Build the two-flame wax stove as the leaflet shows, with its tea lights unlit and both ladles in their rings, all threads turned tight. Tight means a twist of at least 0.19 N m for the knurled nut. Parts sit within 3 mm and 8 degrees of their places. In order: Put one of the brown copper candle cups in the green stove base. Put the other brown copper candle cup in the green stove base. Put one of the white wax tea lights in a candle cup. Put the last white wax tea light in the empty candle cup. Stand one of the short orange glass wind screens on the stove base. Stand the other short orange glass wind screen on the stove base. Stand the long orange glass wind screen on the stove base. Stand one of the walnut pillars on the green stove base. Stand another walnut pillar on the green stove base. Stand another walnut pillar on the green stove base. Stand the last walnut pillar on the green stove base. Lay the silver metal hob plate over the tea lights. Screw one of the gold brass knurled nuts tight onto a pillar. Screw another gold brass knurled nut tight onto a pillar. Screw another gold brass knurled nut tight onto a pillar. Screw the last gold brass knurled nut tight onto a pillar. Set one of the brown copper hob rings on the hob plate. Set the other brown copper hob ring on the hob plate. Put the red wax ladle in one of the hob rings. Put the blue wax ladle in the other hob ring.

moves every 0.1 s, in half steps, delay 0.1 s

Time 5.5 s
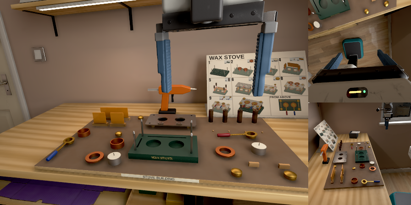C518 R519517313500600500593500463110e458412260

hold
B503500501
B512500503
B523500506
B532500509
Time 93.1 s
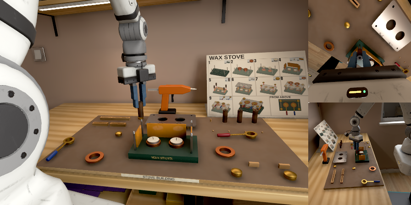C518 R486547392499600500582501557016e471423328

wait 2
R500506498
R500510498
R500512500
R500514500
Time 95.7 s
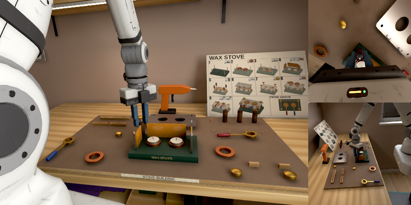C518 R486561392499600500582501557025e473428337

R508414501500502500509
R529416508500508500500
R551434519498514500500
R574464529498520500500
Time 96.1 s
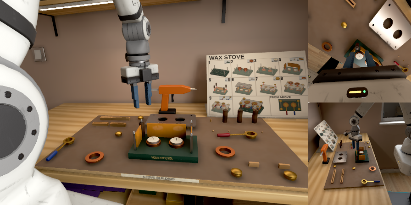C518 R490545394499600500585500553034e472423329

R590490534500524500500
R597500536500528498500
R599500536500528498500
R597500536500526500500
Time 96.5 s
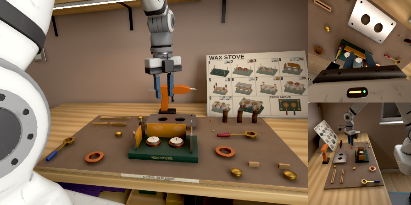C518 R512542402499600500594501534034e482428334

R597500536500526500500
R597500536500526498500
R597500536500526498500
R597500536502528500500
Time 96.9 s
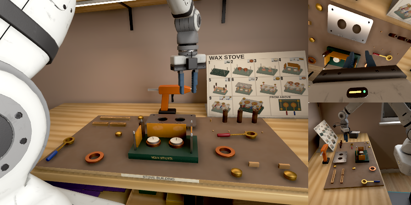C518 R531542410499600499598501517034e491435339

R597500536502528500500
R597500536500526498500
R595502536500526498500
R591510536502526500500
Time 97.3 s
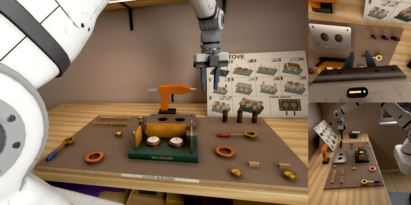C518 R552542418499600499600501497034e502446346

R584524532502522500500
R558554522500514498500
R529580512500508498500
R510574503
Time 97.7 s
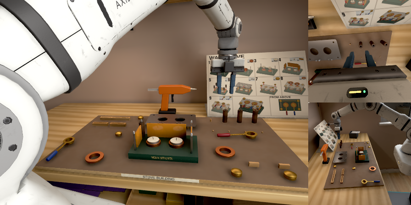C518 R567551424499600499598501483034e513463353

R504552500
R500526498
R498508500
hold
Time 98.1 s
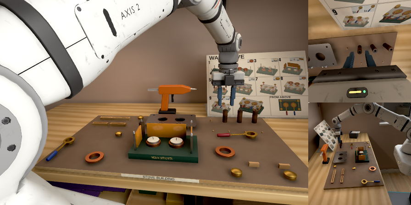C518 R568561424499600500598501482034e515469355

hold
hold
R500510500
R500522500
R500530500
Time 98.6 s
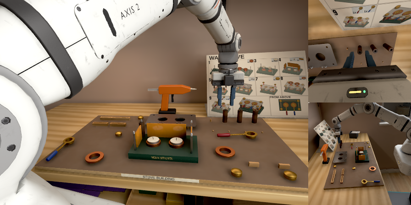C518 R568562424500600500598500482034e515469355

R500530500
R500526500
R500522500500500500466
R500514500
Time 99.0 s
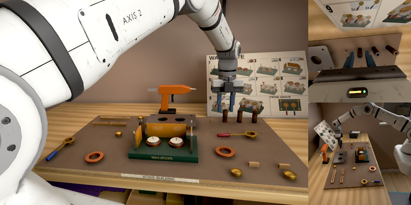C518 R568568424499600500598501482034e516473356

hold
hold
hold
hold
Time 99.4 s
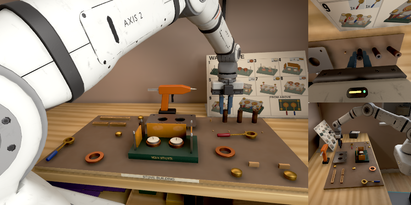C518 R568570424499600500598501482018e517474357

hold
hold
R500482500
R498460498
R494436494500504500500
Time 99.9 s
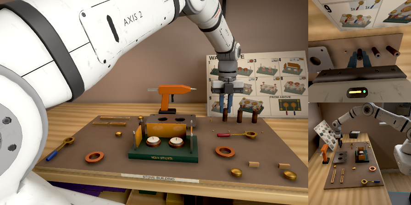C518 R568567424499600500598501482017e516473356

R487420487500508500500
R472418472500516500500
R457424457500524500500
R442444444500530500500
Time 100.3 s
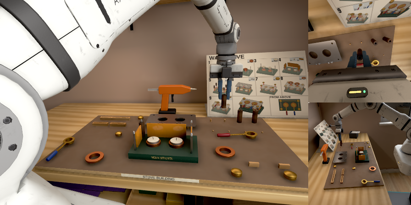C518 R562549418500600500596500470017e510456349

R434464436500536500500
R429480433500538502500
R427490431498540502500
R429496431498540500500
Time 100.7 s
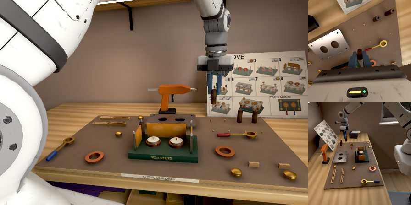C518 R549544406500600501585501448017e503442341

R429500431500540500500
R429504431500540502500
R434510436500536502500
R451514453498526500500
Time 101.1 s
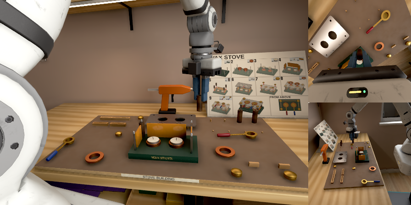C518 R532545389500600501563501423017e491428328

R468516470498518500500
R485510485
hold
R500500500
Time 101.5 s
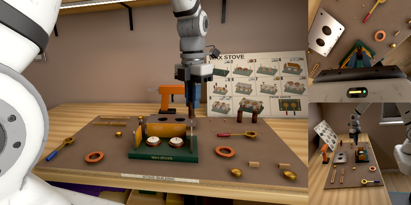C518 R528547385500600500557500418017e489426327

hold
R500500500500502500500
hold
hold
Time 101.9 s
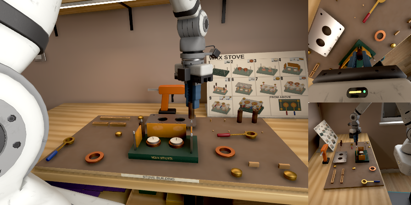C518 R528547385500600500556500417017e489427327

hold
R500504502
R500508502
R500512502
R500514500
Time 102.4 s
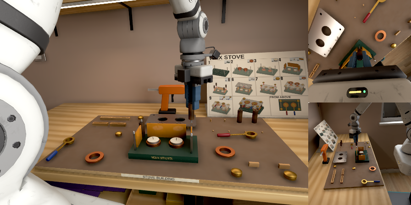C518 R528548385500600500556500417017e490427327

R500522500
R500530500
R500544500
R500550500502500500500
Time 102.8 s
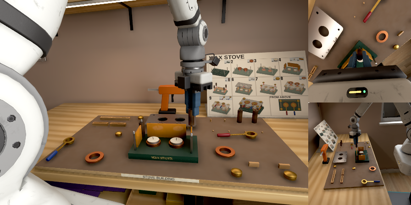C518 R528554385500600500556500417017e491429330

R500548500
R500540500
R500526498
R500512500
